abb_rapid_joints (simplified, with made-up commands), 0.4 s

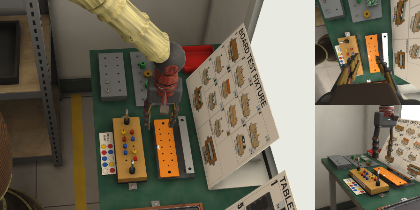R joints 31 28 32 81 1 39 -84, 559 -309 131, -1 2 -100, 79 -61 -2, 56. Torso joints 266. Camera -51 -949 1386, 41 44 -80, 79 -61 7
MoveAbsJ [30.6,28.3,32.0,80.9,0.8,39.5,-83.5], v10, fine, tool0;
g_MoveTo 56.3;
Set_torso [265.5];

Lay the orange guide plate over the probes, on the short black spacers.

MoveAbsJ [32.4,35.5,31.8,75.3,0.0,37.7,-90.7], v200, fine, tool0;
g_MoveTo 63.7;
